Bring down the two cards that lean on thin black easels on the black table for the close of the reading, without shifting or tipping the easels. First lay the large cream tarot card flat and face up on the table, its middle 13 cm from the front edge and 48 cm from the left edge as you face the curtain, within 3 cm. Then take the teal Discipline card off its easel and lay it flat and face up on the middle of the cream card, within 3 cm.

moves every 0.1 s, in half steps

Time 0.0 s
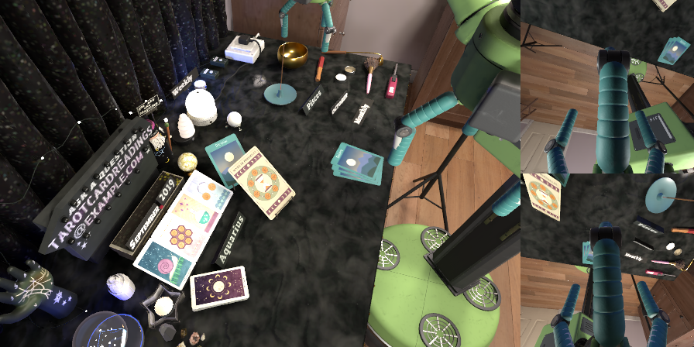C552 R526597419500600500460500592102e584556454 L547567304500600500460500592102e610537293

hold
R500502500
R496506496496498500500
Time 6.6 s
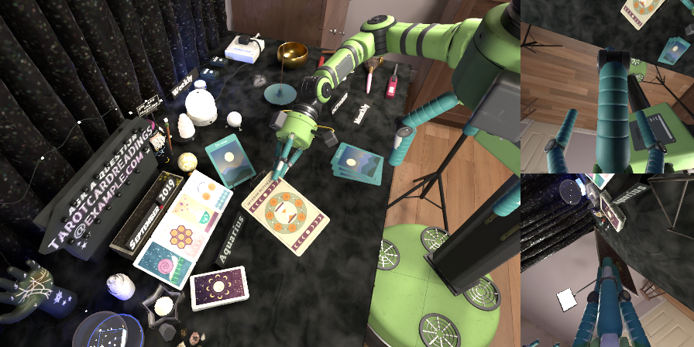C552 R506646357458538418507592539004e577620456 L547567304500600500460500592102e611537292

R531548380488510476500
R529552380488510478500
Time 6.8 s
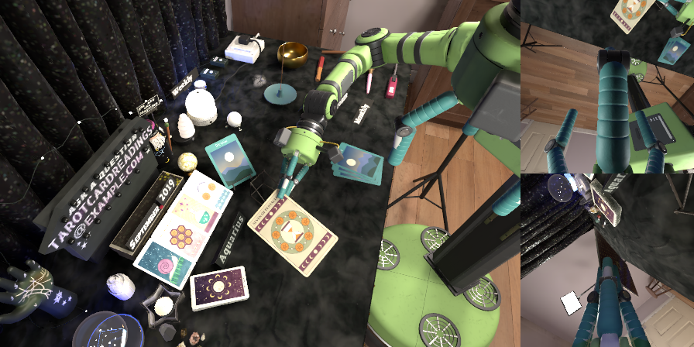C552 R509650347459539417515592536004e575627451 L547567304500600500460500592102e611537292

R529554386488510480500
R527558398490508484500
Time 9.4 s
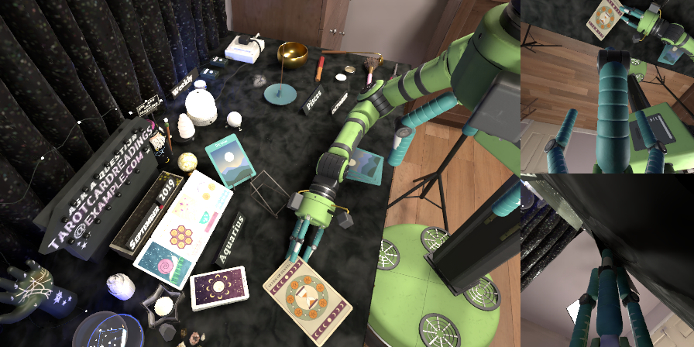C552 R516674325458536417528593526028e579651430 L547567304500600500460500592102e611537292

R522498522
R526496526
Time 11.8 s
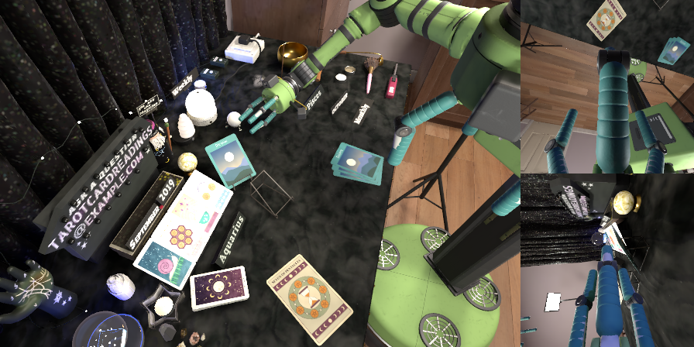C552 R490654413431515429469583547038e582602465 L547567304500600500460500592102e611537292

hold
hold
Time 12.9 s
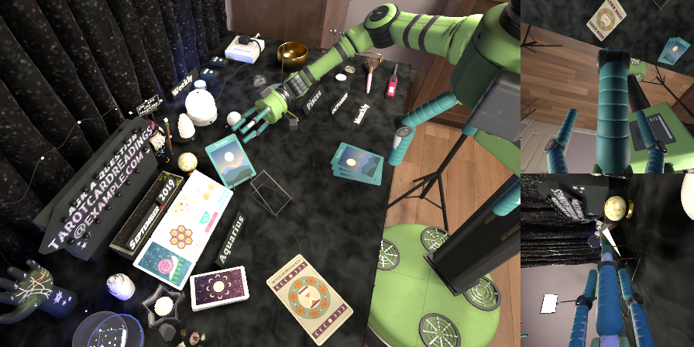C552 R484662411430513429468582547038e581615461 L547567304500600500460500592102e611537292

R468510468
R472506472
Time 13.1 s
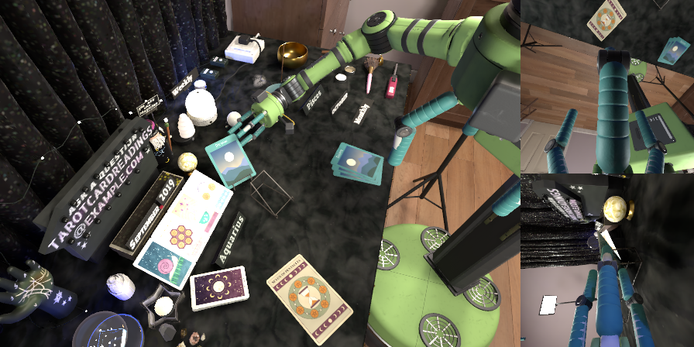C552 R481663408430514429468582548038e580618459 L547567304500600500460500592102e611537292

R480504478
R488502488
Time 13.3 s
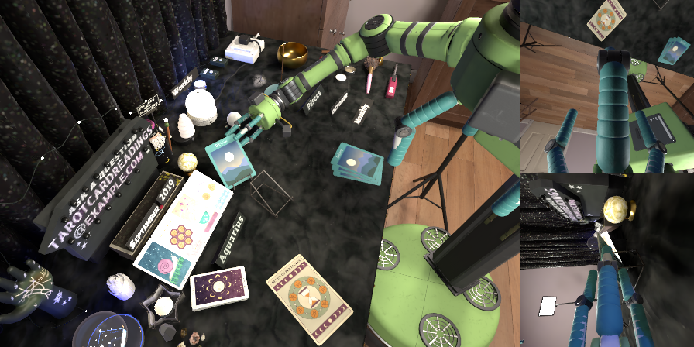C552 R480663406430514429468582548038e579620458 L547567304500600500460500592102e611537292

hold
hold
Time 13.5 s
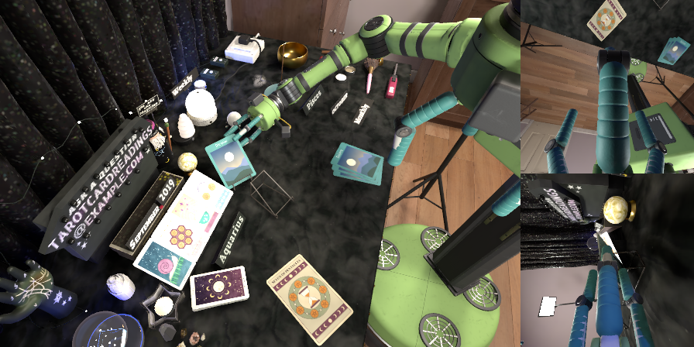C552 R479663406430514430468582548038e578620457 L547567304500600500460500592102e611537292

R500500500500500500461
hold
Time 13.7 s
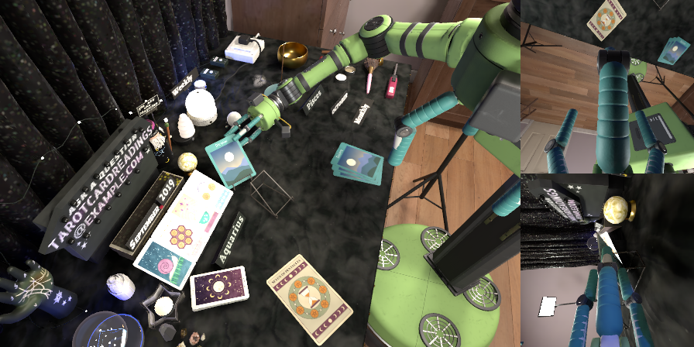C552 R479663406430514430468582548036e578620457 L547567304500600500460500592102e611537292

hold
hold
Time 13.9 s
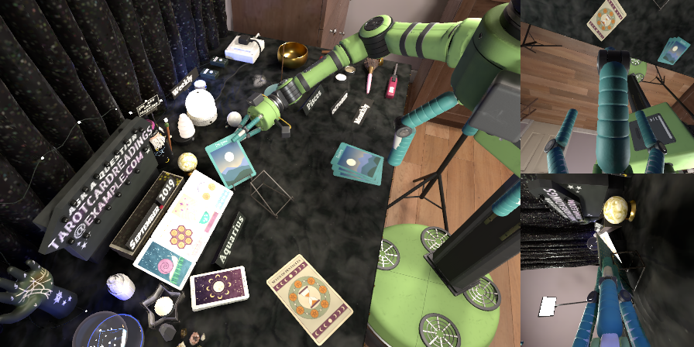C552 R479663406430514430468582548004e578620457 L547567304500600500460500592102e611537292

hold
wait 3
R500494502
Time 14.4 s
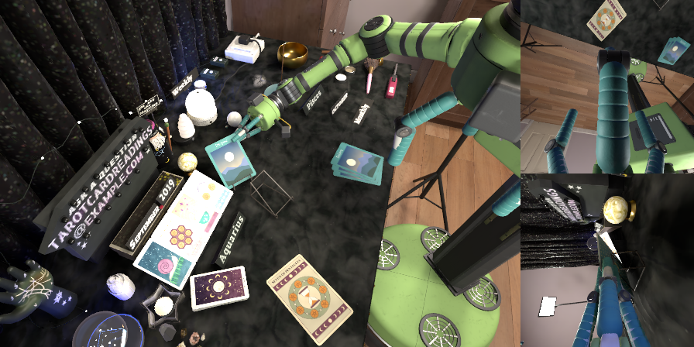C552 R479663406430514430468582548004e578620457 L547567304500600500460500592102e611537292

R498486504
R496468508498500498500
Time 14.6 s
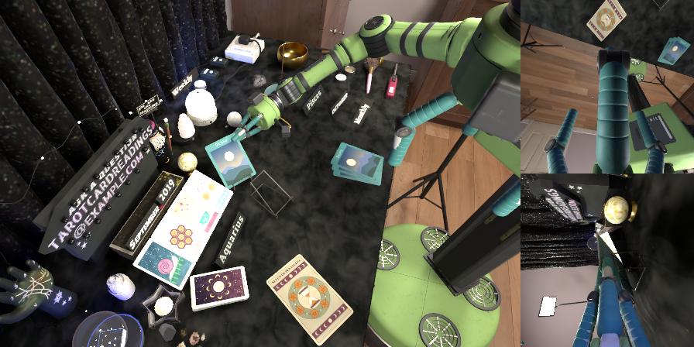C552 R479662406430514430468582548004e578619457 L547567304500600500460500592102e611537292

R494450508498500496500
R498432504496500492500
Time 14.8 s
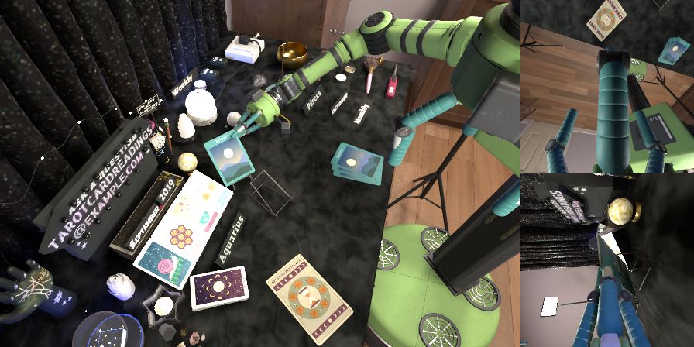C552 R478659407430514429469582547004e578617458 L547567304500600500460500592102e611537292

R504422490496500488500
R518432464494500482500
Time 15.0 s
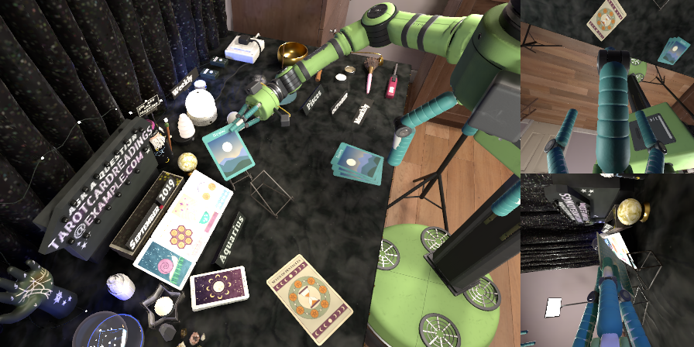C552 R478653406431515429471584546004e579612460 L547567304500600500460500592102e611537292

R535448434492498478500
R551470409490498474500
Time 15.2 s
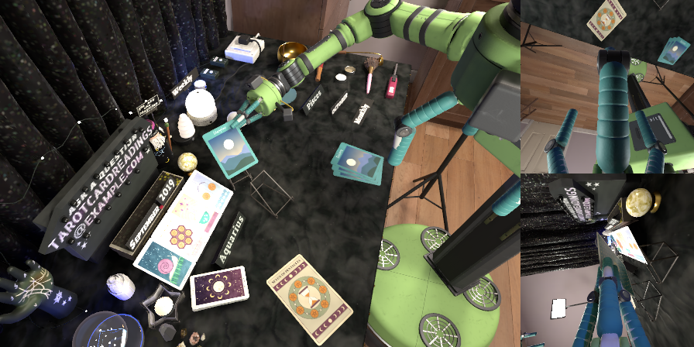C552 R481647402432518429476586545004e579607462 L547567304500600500460500592102e611537292

R559484393488498470500
R563492385488498468500
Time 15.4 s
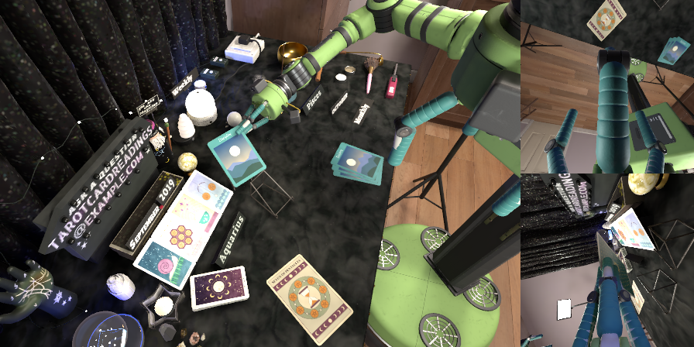C552 R485646393434521428483589542004e580604463 L547567304500600500460500592102e611537292

R565496383488498468500
R565500381488498470500
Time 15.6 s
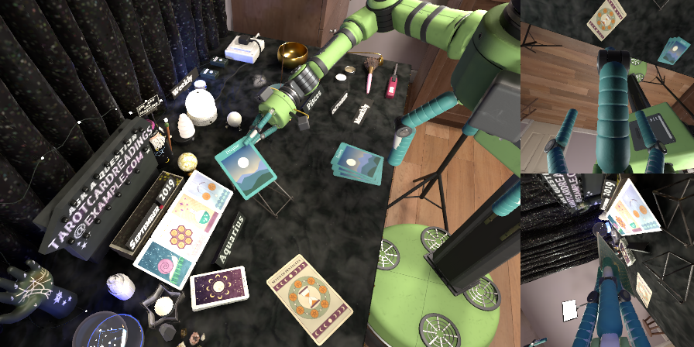C552 R490645383436525427492592538004e580605463 L547567304500600500460500592102e611537292

R563504381488498470500
R559514381490498474500
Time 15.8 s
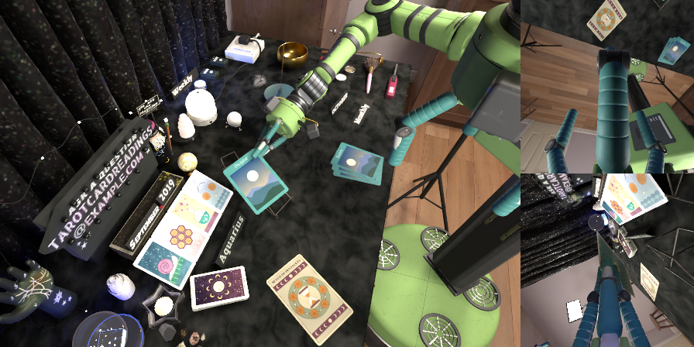C552 R495645373439528426500594535004e579608461 L547567304500600500460500592102e611537292

R557522381492498476500
R553530379492498478500
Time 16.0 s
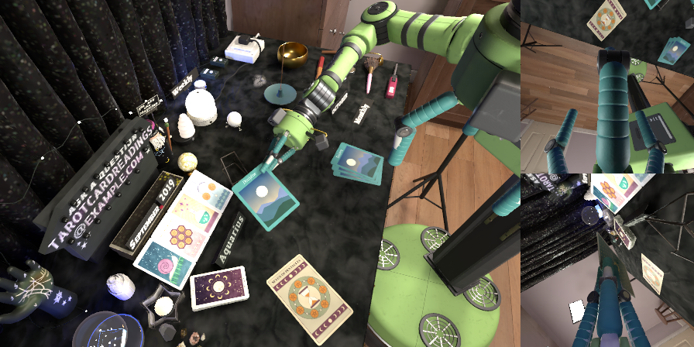C552 R500647363441530425506594533004e577614459 L547567304500600500460500592102e611537292

R551532379492498478500
R549534379492498478500
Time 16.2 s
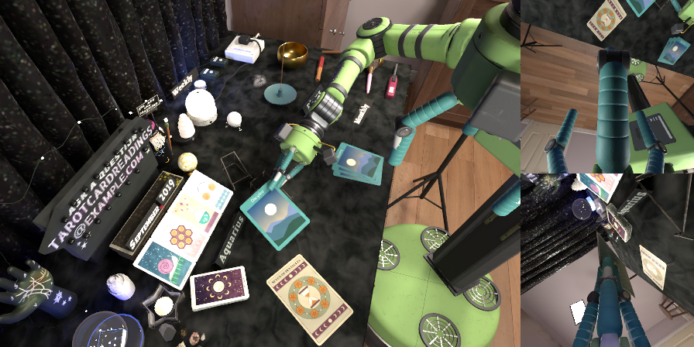C552 R503649356443532424511594531004e575622454 L547567304500600500460500592102e611537292

R549534381492498478500
R547538384492500480500
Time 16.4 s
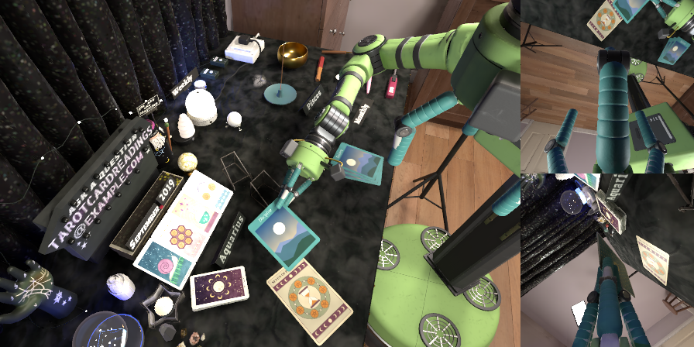C552 R507652345445534423517594529004e574631448 L547567304500600500460500592102e611537292

R547542392494500484500
R543548404496500488500
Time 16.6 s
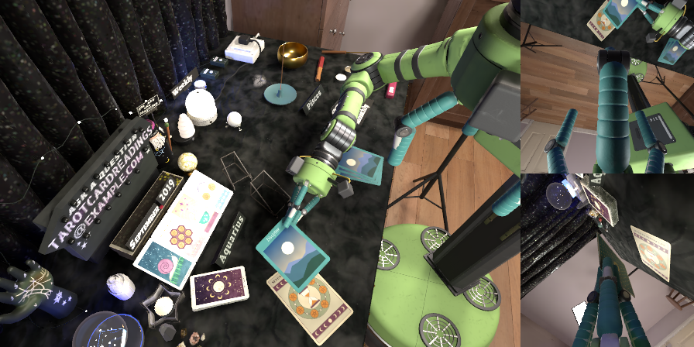C552 R512656333448535422523594527004e574639440 L547567304500600500460500592102e611537292

R537550420496500492500
R529544440498500494500
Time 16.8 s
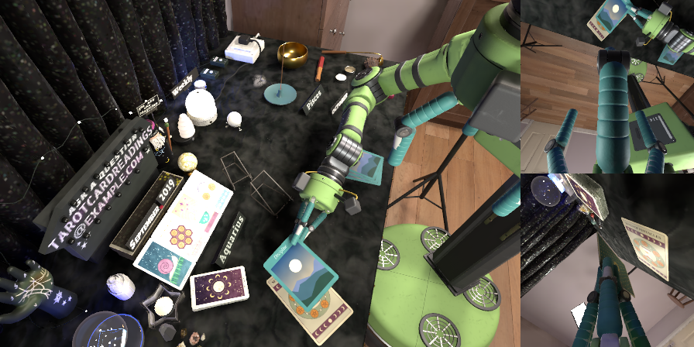C552 R516660326449536422526593526004e575645434 L547567304500600500460500592102e611537292

R520532458
R512518476
